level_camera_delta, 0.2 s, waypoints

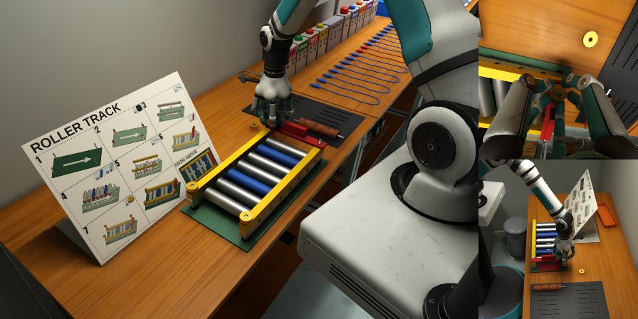R 93 575 904, 0 100 0, 98 0 20, 29, tips 0 -23 146, 22 -10 147, 16 17 146, -10 19 145, -22 -2 146. Base. Camera 662, -1 63 78, 100 1 0

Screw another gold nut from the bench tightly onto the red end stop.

R500500500500500500516t500492500i507500499m503508499r491507501l494494500 B500500500
